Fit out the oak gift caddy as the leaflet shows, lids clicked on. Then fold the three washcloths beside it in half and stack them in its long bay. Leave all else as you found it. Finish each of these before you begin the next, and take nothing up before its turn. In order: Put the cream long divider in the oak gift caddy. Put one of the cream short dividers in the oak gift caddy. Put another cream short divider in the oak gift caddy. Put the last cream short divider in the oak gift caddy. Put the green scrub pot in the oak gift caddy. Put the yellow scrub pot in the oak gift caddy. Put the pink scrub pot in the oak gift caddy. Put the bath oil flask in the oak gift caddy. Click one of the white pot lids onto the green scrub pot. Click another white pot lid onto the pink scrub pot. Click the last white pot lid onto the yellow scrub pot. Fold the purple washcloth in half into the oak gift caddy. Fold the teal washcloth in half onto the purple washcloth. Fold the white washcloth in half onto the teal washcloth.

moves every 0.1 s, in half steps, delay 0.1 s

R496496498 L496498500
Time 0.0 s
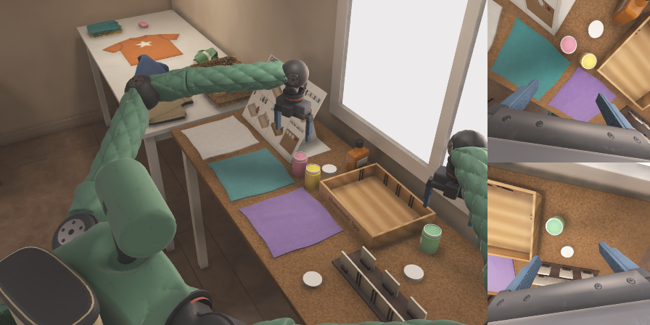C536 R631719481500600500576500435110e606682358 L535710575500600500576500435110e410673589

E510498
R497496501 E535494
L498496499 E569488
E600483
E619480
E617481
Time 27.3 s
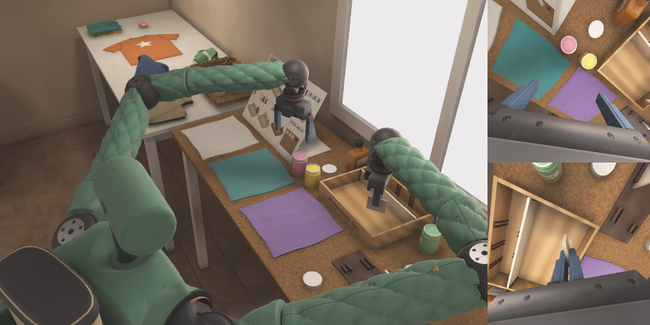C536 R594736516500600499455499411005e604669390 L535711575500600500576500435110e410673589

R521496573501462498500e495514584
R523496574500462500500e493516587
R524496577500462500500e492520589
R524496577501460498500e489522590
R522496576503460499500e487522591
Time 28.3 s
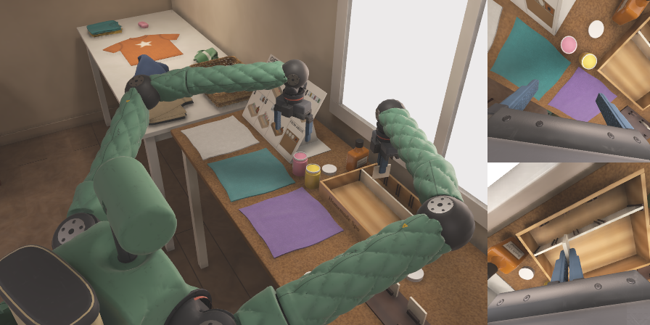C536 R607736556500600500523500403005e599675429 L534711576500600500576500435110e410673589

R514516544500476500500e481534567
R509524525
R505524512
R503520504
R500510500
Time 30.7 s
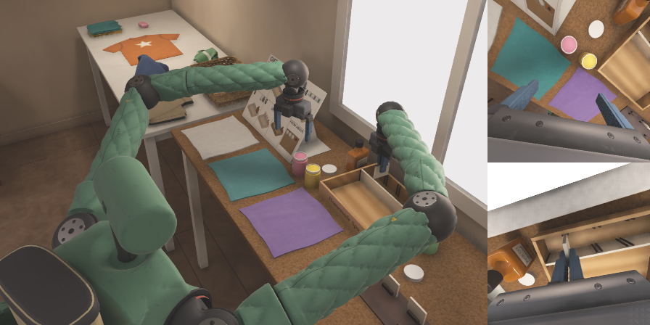C536 R611745566500600500539500408005e596682439 L534711576500600500576500435110e410673589

R497510496503500499500
R497510496
R499510497500500500500
R498510499
R498510499
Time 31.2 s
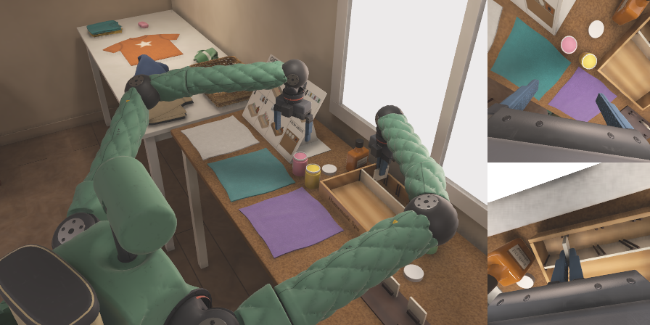C536 R610748566500600501540501408005e597683439 L534710575500600500576500435110e410673589

R498508499e493512521
R499506497
R499506497
R499510497
R499510497
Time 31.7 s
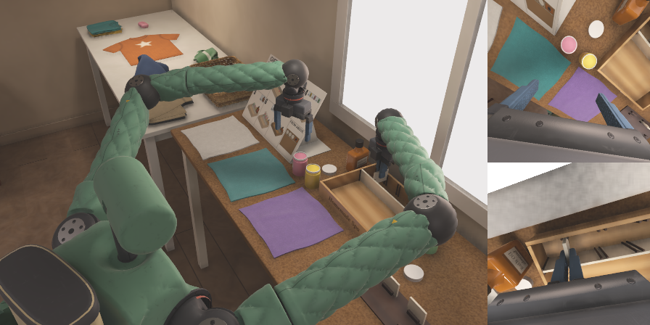C536 R610751566500600501540500408005e597684439 L534710575500600500576500435110e410673589

R498510499
R498508499
R498508499
R499508497
R499510497
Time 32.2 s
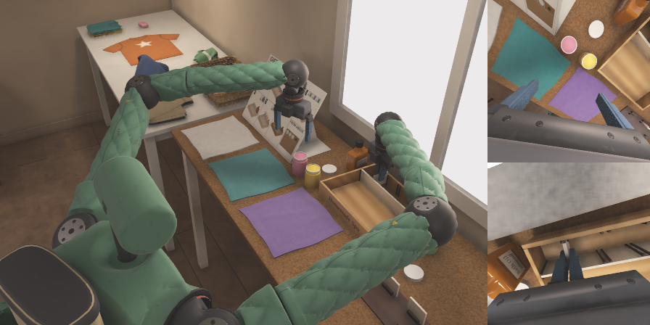C536 R610754566500600500540500408005e598686439 L534711576500600500576500435110e410673589

R499510497
R498508499
R498506499
R498504499
hold
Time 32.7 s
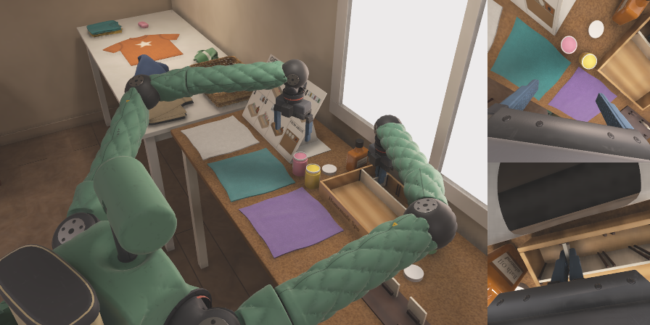C536 R611757566500600500540500408005e598687440 L534711575500600500576500435110e410673589

R499496497
hold
hold
hold
hold
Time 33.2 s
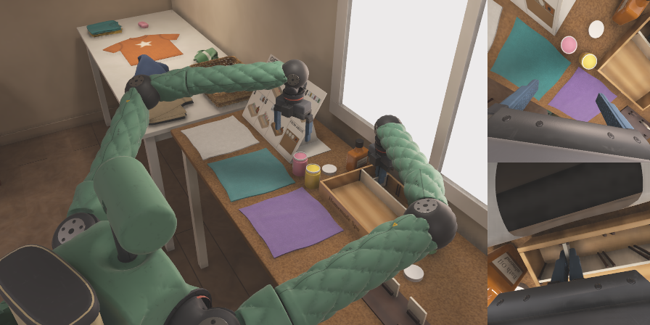C536 R611757566500600500540500408005e598687440 L534711576500600500576500435110e410673589

hold
R498498499500500500523
hold
hold
hold
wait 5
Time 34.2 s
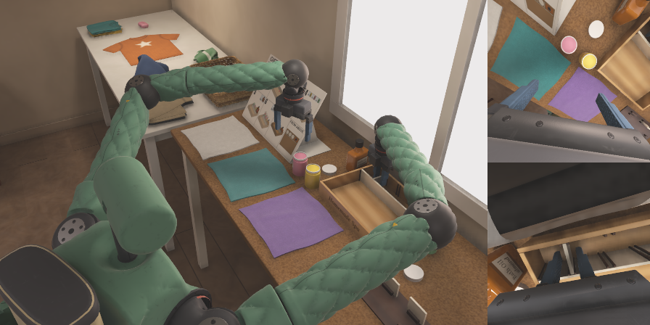C536 R611757566500600500540500408028e598687440 L534711576500600500576500435110e410673589

hold
R497478496
R497458496
R499436497
R497424494e488480514
R494424478500492500500e494476499
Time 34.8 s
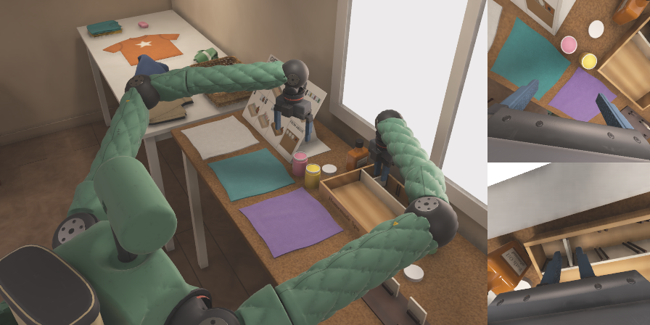C536 R611750566500600500540500408028e598685439 L534711575500600500576500435110e410673589

R490434456500482500500e505480475
R487460431500472500500e518494451
R485480414500464500500e525502434
R485496407500462500500e528510429
R484496404500460500500e526512423
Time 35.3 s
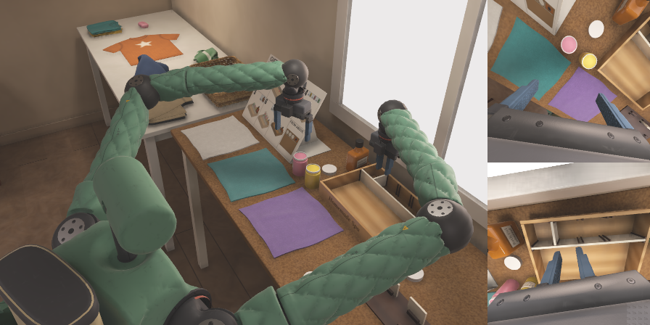C536 R608737554501600501555500417028e601678426 L534710575500600500576500435110e410673589

R480498407497462501500e522516430
R481498405497460501500e520516427
R481496405499460502500e517516427
R482496404499460502500e516518422
R481498405498462499500e513520427
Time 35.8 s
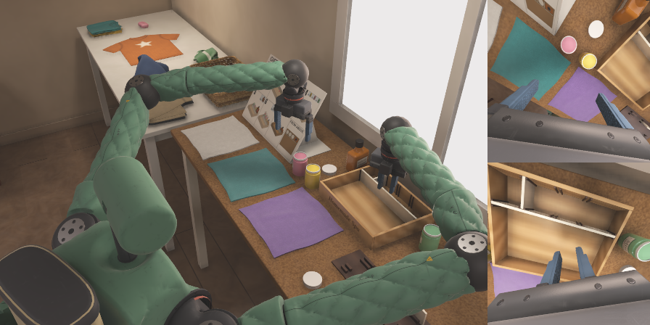C536 R604737529500600501581500441028e607679401 L535711575500600500576500435110e410673589

R481498405498460499500e510520428
R480498407499460502500e508524427
R480496407499462502500e505522425
R481498405497462501500e502522426
R480496407498462499500e499524427
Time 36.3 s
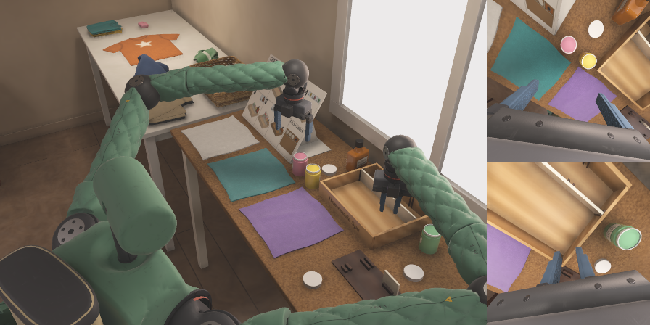C536 R600738505500600501596500473028e609684377 L535710575500600500576500435110e410673589

R481498405500460500500e497526423
R482496408499460502500
R481496405497460501500
R481498405498462499500
R481498405500462500500
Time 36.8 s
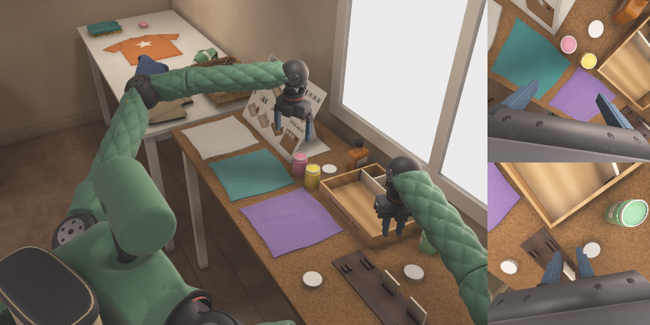C536 R596737481500600501600500508028e607690354 L535710575500600500576500435110e410673589

R480498407500460500500e481530419
R484508418497464501500
R486522431497470501500
R490552456497482501500
R494572481500492500500
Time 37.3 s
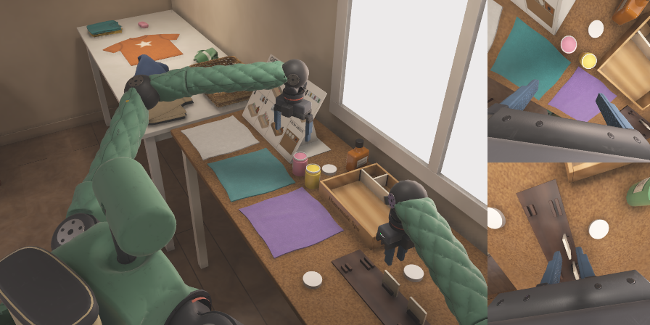C536 R592740458500600500592500539028e602699333 L534710575500600500576500435110e410673589

R497568496
R496550498
R496530500
R496520498e502496508
R498508499e502492508
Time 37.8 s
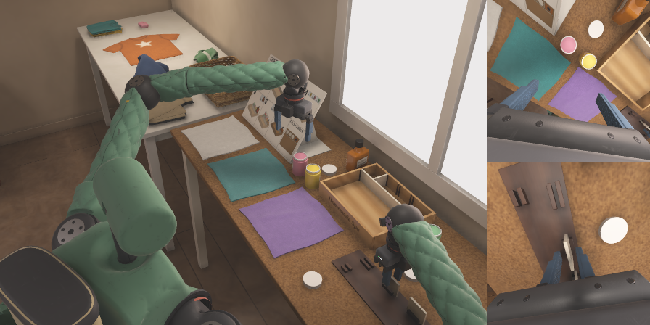C536 R592755456500600500590500543028e601705330 L535711575500600500576500435110e410673589

Re503498506
R497498501
hold
hold
hold
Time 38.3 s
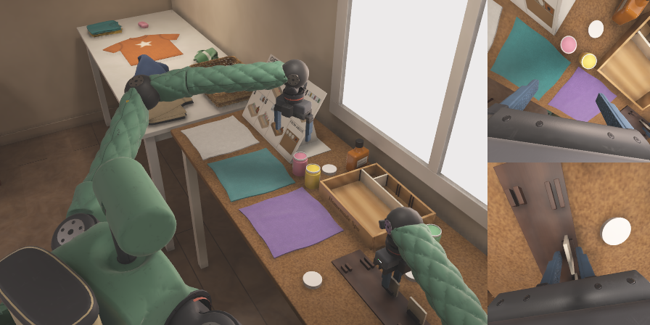C536 R592757456500600500591500543028e601704330 L535711575500600500576500435110e410673589

R497496501
R496496503
hold
hold
hold
R496496498500500500472
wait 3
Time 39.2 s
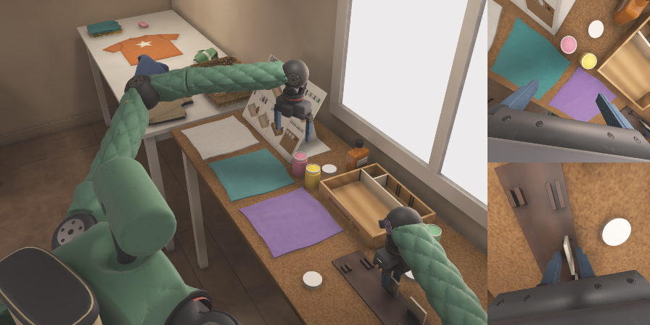C536 R591757456500600500591500543028e601704330 L535710575500600500576500435110e410673589

hold
hold
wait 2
R497486501
R497474501
R498458499
